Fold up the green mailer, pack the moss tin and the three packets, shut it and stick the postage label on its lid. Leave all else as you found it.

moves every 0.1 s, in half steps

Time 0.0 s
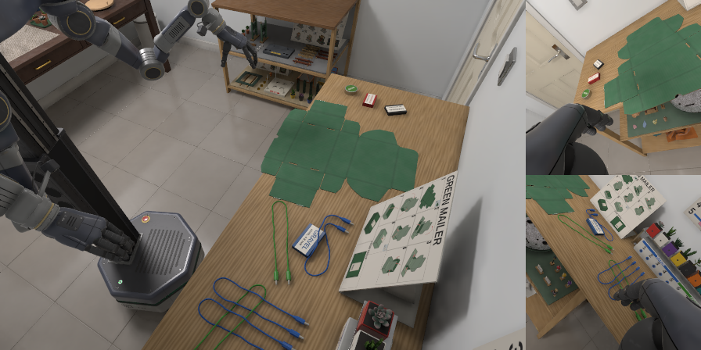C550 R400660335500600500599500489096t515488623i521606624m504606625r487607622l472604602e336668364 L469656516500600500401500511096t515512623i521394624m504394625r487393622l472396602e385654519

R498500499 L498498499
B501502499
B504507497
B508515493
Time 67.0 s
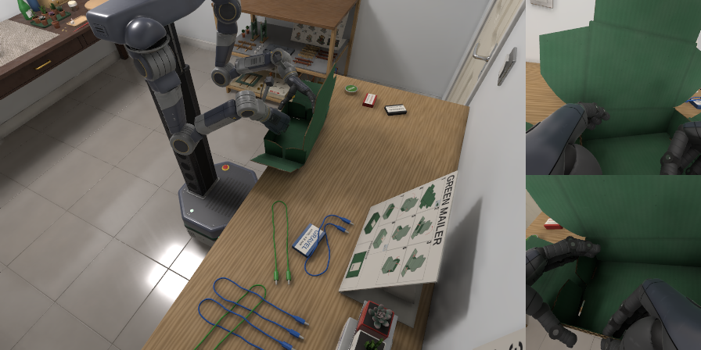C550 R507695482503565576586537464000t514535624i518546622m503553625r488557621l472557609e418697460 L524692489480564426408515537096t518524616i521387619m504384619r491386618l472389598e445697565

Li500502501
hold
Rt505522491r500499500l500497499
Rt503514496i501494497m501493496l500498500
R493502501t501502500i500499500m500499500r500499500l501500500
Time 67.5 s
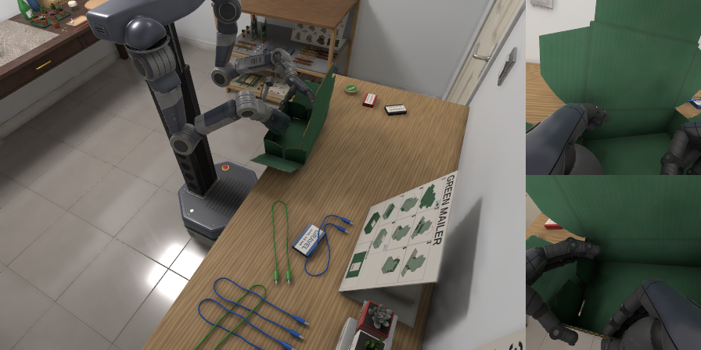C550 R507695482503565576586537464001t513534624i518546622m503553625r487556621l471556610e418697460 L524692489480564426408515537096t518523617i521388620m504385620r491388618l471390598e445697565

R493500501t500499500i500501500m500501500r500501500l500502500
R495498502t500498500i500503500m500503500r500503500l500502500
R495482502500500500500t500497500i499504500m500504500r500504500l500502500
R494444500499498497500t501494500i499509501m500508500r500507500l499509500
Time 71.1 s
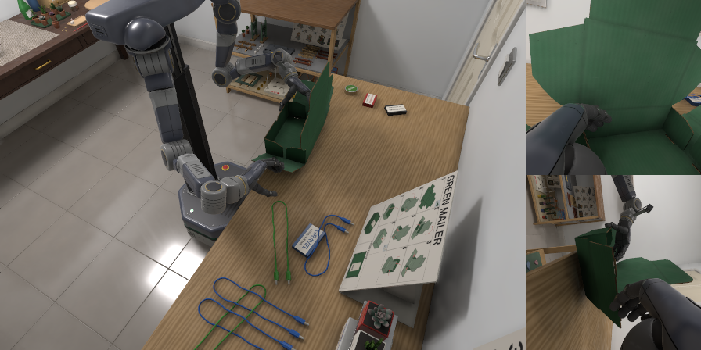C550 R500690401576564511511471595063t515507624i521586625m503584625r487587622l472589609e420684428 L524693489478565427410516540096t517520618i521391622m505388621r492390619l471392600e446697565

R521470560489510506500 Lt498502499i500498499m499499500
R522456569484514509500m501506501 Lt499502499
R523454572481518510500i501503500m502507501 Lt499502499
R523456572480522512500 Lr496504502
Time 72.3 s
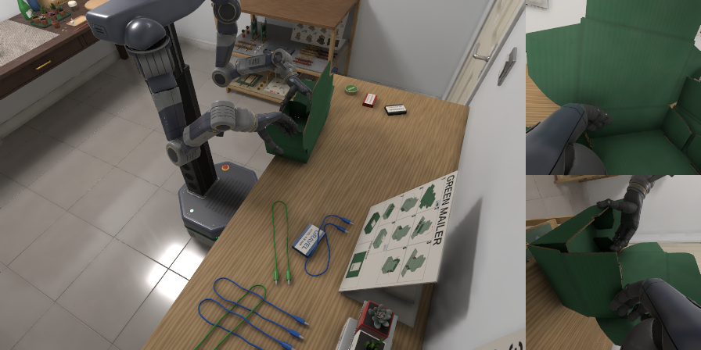C550 R509673429565571472541499591065t515507624i521587625m505588626r487587622l472589609e421690439 L524693489479564426410516540096t517520618i521393622m504390622r492389620l470392600e446697565

Lt498502499
R507504509t500507500i500492500m499494499r500493500l500493500e498498495 Li500498500
R526514527499498502500t500513500i500487500m499488499r500488500l500487500e502500501
R539524543i500487500m500488500r500488500l500488500 Lt498500500
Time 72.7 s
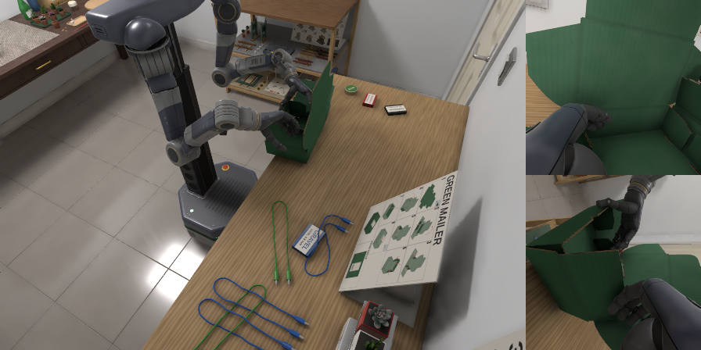C550 R512675432565571473540499592047t515515624i521577625m504578625r487578622l473579609e421690439 L524693489479564426410516540096t517522618i521390622m504389623r491389620l470392600e446697565

R537530558498498499500t500511500i500490500m500489500l500495500
R529534561t500505499i500497500m500500501r500495500l500496500
R522544554t501516496i500492498m500498499r500496500l500497500
R513550542t502527492i500487497m500493498l500497500
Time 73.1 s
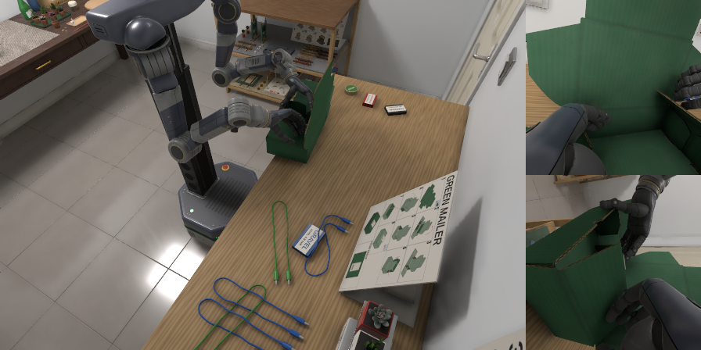C550 R518683444565570472540499592025t516529622i520565623m504573625r487571622l473573609e421693446 L524693489479564426410516540096t516523617i521390622m504389623r492389620l470392600e446697565

R507550526t502527492i500488497m500491498 Lt499500500
R500550511500500504500t501515496i500493499m500493499
R496548499503500508500t498479507i501513504m500503502
R496546494506500513500t498477507i501517504
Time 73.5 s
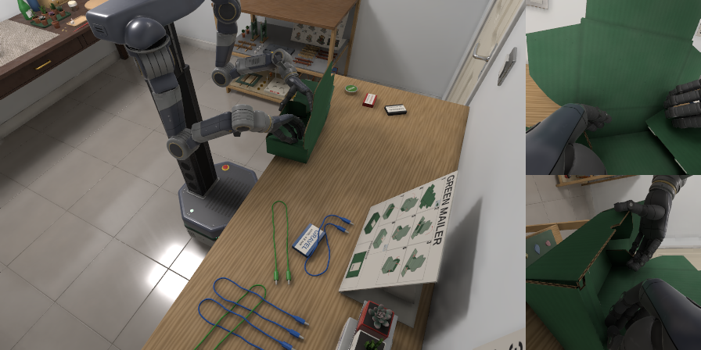C550 R519692447564572474539499592004t511547618i521564624m504567624r487570622l473573609e418695451 L524693489479564426410517540096t517523617i521390622m504389623r492389620l470393600e446697565

R498546488506500517500t502472508i501516503
R501550481507500520500t506471506i500503500
R500546478508502523500t509475504i500498500 Lm500499500
R501546477510502523500t511475504 Ll501502501
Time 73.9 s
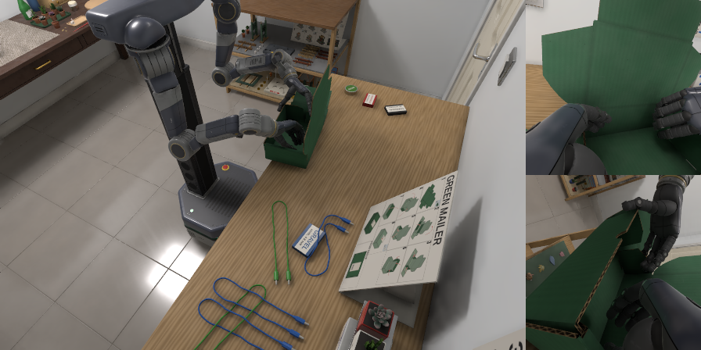C550 R519699448552582477538501592028t509528624i521571626m504570625r487570622l473573609e421694449 L522693488477564426411516542096t517523617i521390622m505389623r494392621l472396602e446697565

R501540477513502522500t513478502i500498500
R499536476512502518500t513482501
Rt514483500
Rt513484500
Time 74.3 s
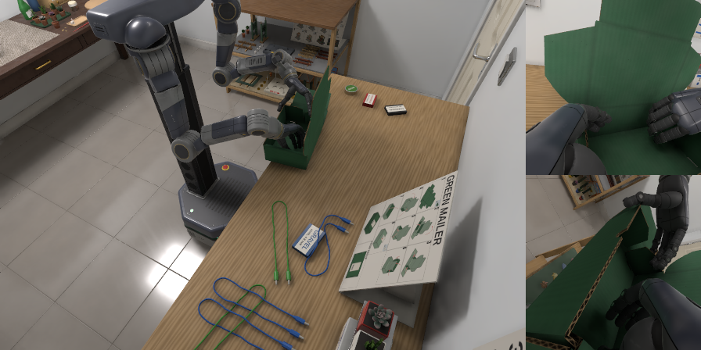C550 R519703448543588479539503592031t515524625i521570626m504570625r487570622l473573609e424692445 L522693488476564427411517543096t517523617i521390622m506388623r495392621l472396602e446697565

R495516474509502499500t511484500
hold
R496510479
Rt505484499
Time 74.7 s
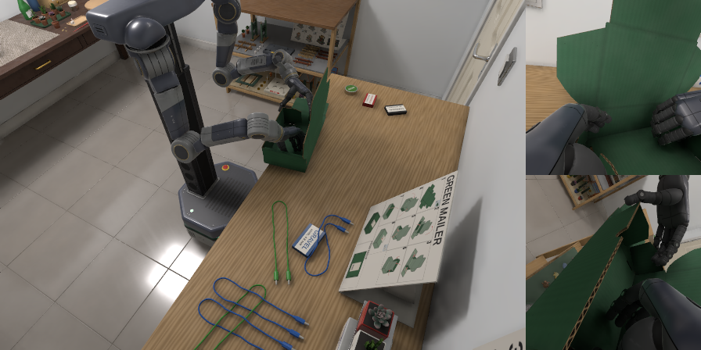C550 R519705446542589480540502592038t522517625i521570626m504570625r487570622l473573609e424692445 L523693489477564427411517542096t516523617i521390622m505388623r494393621l471394601e446697565

Rt502489499 Lt499498501i500496497m498497498r497497498l501493495
R496502490503500497500t501493499 Lr496491495l501493495
Rt499497500 Lm499498498r495489494l502495496
Rt498500500 Lr494491495l502498498
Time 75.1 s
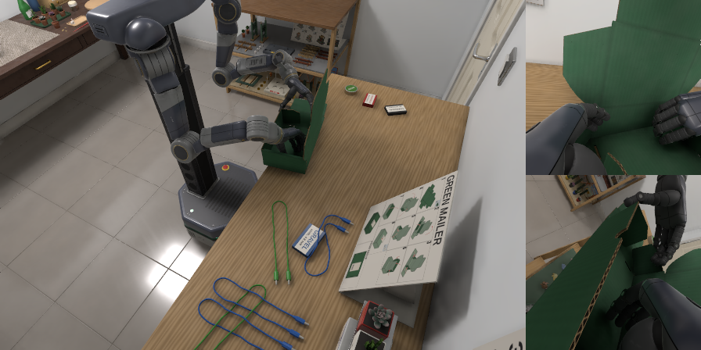C550 R518705445543588482539500592041t521514624i521570626m504570625r487570622l473573609e424692445 L523694488477564427410516542096t515521618i521386619m505384621r493390618l471385594e446697565

R498500495t497501500 Lt500499500r493491495l502500499
Rt497502500 Lr492490495
Rt497503500 Lr491490496l502501501
Rt498503500 Lr491491496l502502502
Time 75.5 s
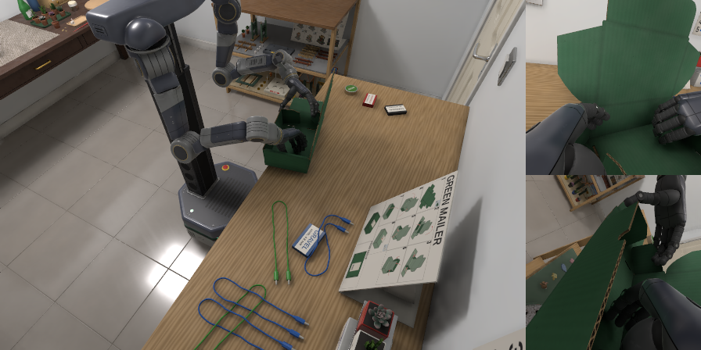C550 R518705445543588482539500592037t516519624i521570626m504570625r487570622l473573609e423692445 L523694488477564427411516542096t515520618i521386619m505385620r492386616l471384593e446697565

Rt499504499i500497499m500499499 Lr490491497l502503502
Rt500512498i500493498m500497499 Lr489493497l502504503
Rt501517497i500491498m500496499 Lr488494498l503506505
Rt501512498i500494499 Lr488496498l503505504
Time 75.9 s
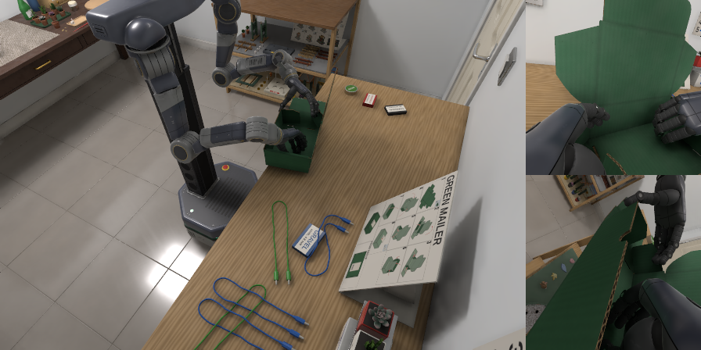C550 R518705445543588482539500592017t516533622i521563624m504566624r487570622l473573609e423692445 L523694488477564427411516542096t515520618i521386619m504385621r490383616l470383592e446697565

Rt501504500i500499500m500499500 Lr487496499l504506505
Rt500496501i500503501m500502500 Lr487496498l505508506
Rt500494502i500504501 Lr486496498
Rt500493502i500505501 Lr486496497l505507505
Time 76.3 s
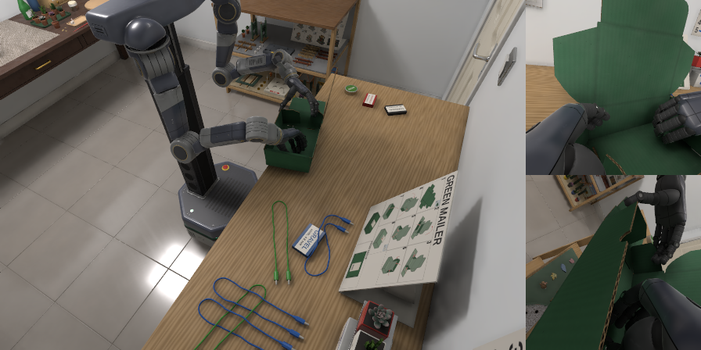C550 R518705444543588482539499592017t516534623i521563624m504568624r487570622l473573609e423692445 L523693488477564427411517542096t515520618i521386619m504385621r490386618l470386595e446697565

Rt500493501m500502500 Ll505507505
Rt500494501i500505501m500501501 Lr485494496
Rt500495501m500501501
Rt500495501 Lr484493496l506507504
